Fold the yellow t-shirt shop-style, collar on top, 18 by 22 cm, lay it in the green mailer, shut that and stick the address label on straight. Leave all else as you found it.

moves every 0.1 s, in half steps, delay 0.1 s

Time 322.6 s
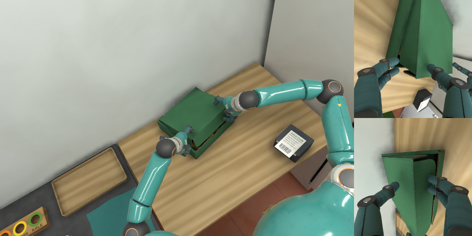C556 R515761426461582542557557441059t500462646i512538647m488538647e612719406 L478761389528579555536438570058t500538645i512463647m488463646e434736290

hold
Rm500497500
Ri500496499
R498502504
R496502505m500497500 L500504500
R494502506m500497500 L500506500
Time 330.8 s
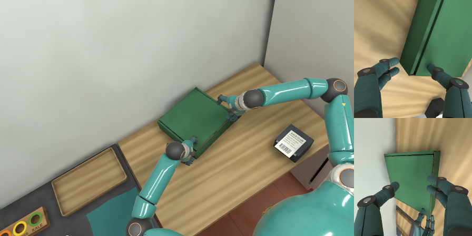C556 R518755422461582542557557441057t500462646i512537647m488537647e615717406 L480780385521588542540453579058t500538646i512463647m488463646e435740294

L500506500
L500506500
L500506500
L500506500
hold
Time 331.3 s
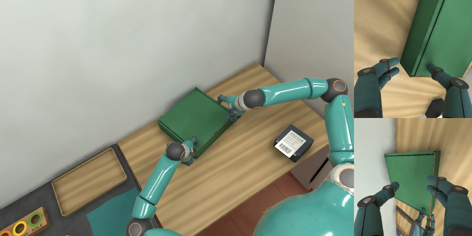C556 R518755422461582542557557441057t500462646i512537647m488537647e615717406 L480781385521588542540453579058t500538646i512463647m488463646e435740293

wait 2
R498500501 L500500500t500495500i500504500m500504500
R498498504 L500496500t500488500i500512500m500512500
R497498507 L499490498t500488500i500512500m500512500
R498496508 L498486497t500494500i500503500m500503500
R496496509 L500480496t500492498i500505499m500505499
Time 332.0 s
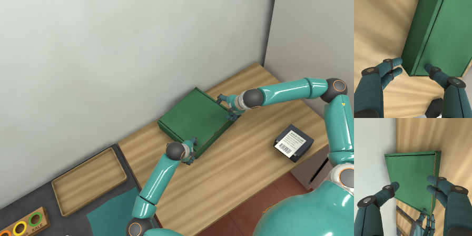C556 R518755423461582542557557441057t500462646i512537647m488537647e614717406 L480780385521588542540453579040t500530646i512473647m488473647e435740293

R495496510 L500476496t500485495i500512497m500512497
R495496510 L501476495t500477492i500519495m500518495
R494496513 L503476493t500501502i500500501m500500501
R494496513 L503476493
R495496510 L502478492
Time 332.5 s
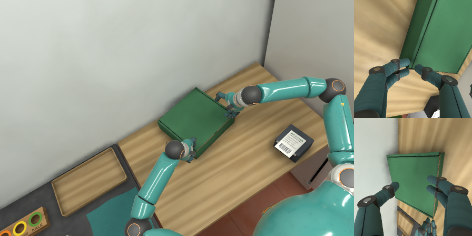C556 R516754426461582542557557441057t500462646i512537647m488537647e613717406 L480774383521588542540453579017t500516643i512483645m488483645e435737293

R495494510 L504478491t500505501
R496494512 L508476490499502498500
R496496512 L514476492502506496500
R495496510 L519476493509510495500
R495496510 L530474491510510494500
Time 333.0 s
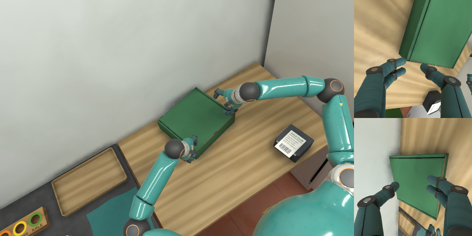C556 R515753430461582542557557441057t500462646i512537647m488537647e611717406 L483767381523587543541451577030t500524646i512477647m488477646e434735291

R495494510 L540472489512510493500
R496496512 L550472490512512493500
R496496512e496492498 L558474491509512492500e501496506
R496496512 L565478491509512492500e503492510
R496494512 L565480491512512493500e503498510
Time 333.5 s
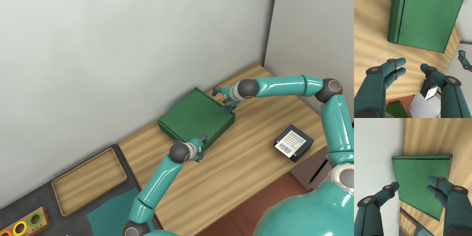C556 R514752433461582542557557441057t500462646i512537647m488537647e610716406 L496760378534581548545441567030t500524646i512477647m488477646e434734291

R493494511 L562484490512512493500
R495498510 L563492488509512492500
R496494512 L562498486509510492500
R496494512 L563504485509510492500
R495496510 L566510481508512490500
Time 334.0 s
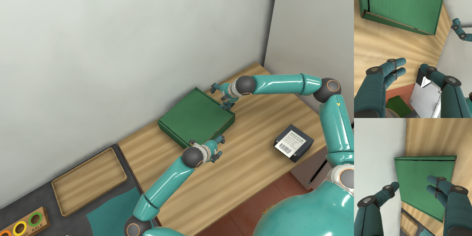C556 R513750436461582542557557441057t500462646i512537647m488537647e608715406 L513757375544574552547432556030t500524646i512477647m488477647e435736295

R495496510 L571514478508512490500
R494496513 L573516477508510490500
R494494513 L571516478509510492500
R495496510 L567518480509510492500
R496496512 L567520483508510490500
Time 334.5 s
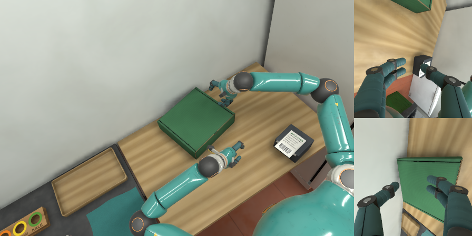C556 R511749439461582542557557441057t500462646i512537647m488537647e606715406 L532761369555565552547424545030t500524646i512477647m488477647e438743301

R496496512 L563520488508510490500
R496496512 L554518493509510492500
R495496510 L547518497506508494500e519524524
R495496510 L544516499504506495500
R496496512 L542514500502504496500
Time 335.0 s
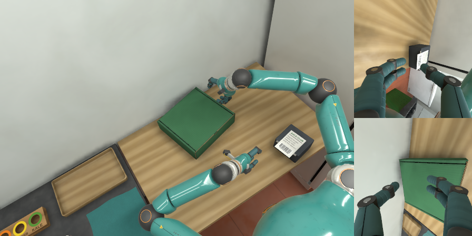C556 R510748442461582542557557441057t500462646i512537647m488537647e604715405 L548766366564557552544418536030t500524646i512477647m488477647e444751308

R496496512 L540516501502504496500
R494494513 L537516503502504496500
R495496510 L535518504502502496500
R495496510 L534516505503502498500
R495494510 L530516507503504498500
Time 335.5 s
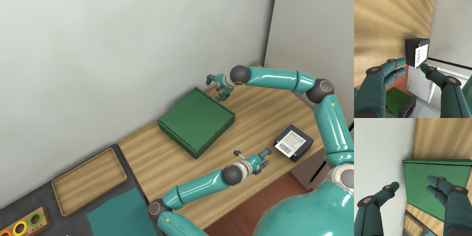C556 R509747445461582542557557441057t500462646i512537647m488537647e602715405 L558770367567554551543416533030t500524646i512477647m488477647e451759315

R496496512 L526516508502504496500
R496498509 L519512507502502496500
R497498507 L512508504
L508506502502502499500
Le498496501
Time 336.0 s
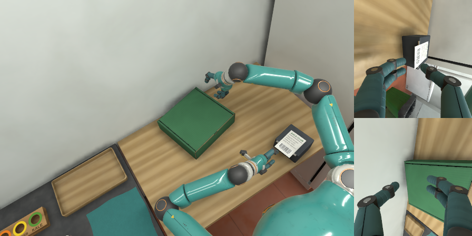C556 R508746448461582542557557441057t500462646i512537647m488537647e601715405 L564773369570551550541414530030t500524646i512477647m488477647e454763317

hold
hold
hold
L501502502
L505504504
L510508505502498499500
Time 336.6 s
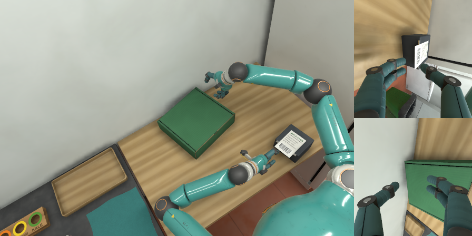C556 R508746448461582542557557441057t500462646i512537647m488537647e601715405 L564773369570551550541414530030t500524646i512477647m488477647e454762317

L511512507502496499500
L514516508501496497500
L518516510501496497500
L519512512502496499500
L519508512502496499500
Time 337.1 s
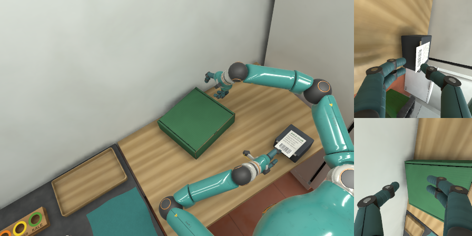C556 R508746448461582542557557441057t500462646i512537647m488537647e601715405 L568777371569549553539413530030t500524646i512477647m488477647e459768319

L517506513
L518506515
L520504514
L518502515
L517502516
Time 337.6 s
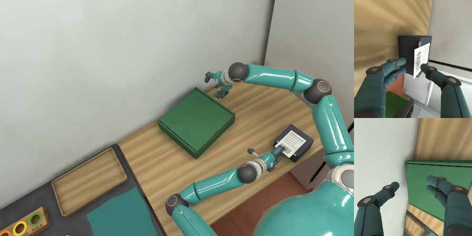C556 R508746448461582542557557441057t500462646i512537647m488537647e601715405 L573778375569549554538413530030t500524646i512477647m488477647e464770322

L513502513
L511500510e508494509
L506500506
L504500502
hold
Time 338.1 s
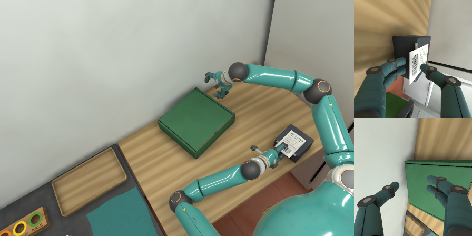C556 R508746448461582542557557441057t500462646i512537647m488537647e601715405 L576778378569549554538413530030t500524646i512477647m488477647e467770324

hold
hold
Lt500495500i500505500m500505500
hold
Lt500495500i500505500m500505500
Lt500495500i500505500m500505500
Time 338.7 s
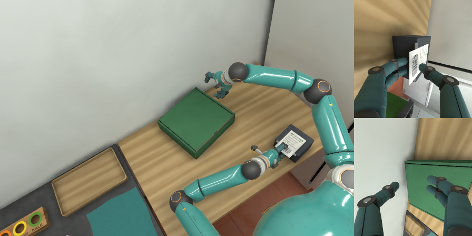C556 R508746448461582542557557441057t500462646i512537647m488537647e601715405 L576778378569549554538413530021t500519645i512482647m488482647e467770324

Lt500495500i500505500m500505500
Lt500495500i500505500m500505500
Lt500495500i500506500m500505500
Lt500495500i500506500m500505500
Lt500495500i500506500m500505500
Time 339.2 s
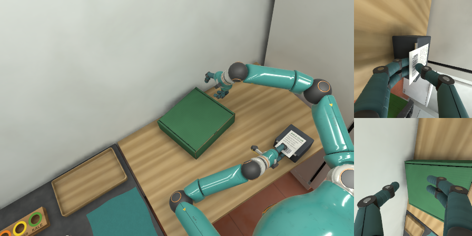C556 R508746448461582542557557441057t500462646i512537647m488537647e601715405 L576778378569549554538413530006t500512646i512490647m488489647e467770324

Lt500495500i500506500m500505500
Lt500495500m500505500
Lt500498499i500503499m500502499
Lt500494497i500505497m500504498
Lt500490494i500508495m500507496
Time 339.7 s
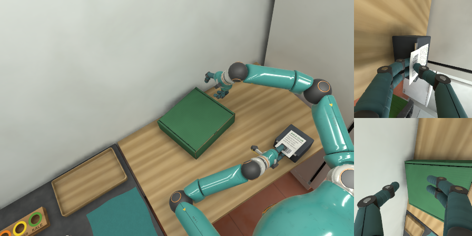C556 R508746448461582542557557441057t500462646i512537647m488537647e601715405 L576778378569548554538413530000t500509646i512493647m488493647e467770324

hold
Lt500489495i500508496m500507497
Li500508497
hold
hold
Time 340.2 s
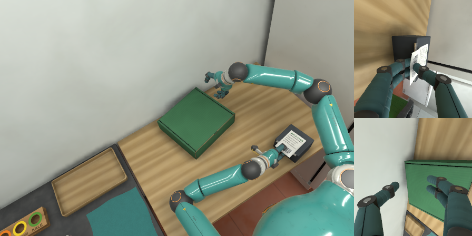C556 R508746448461582542557557441057t500462646i512537647m488537647e601715405 L576778378569548554538412530000t500508645i512494646m488494646e467770324

hold
hold
L500496500
L500492500
L500490500
L501490502
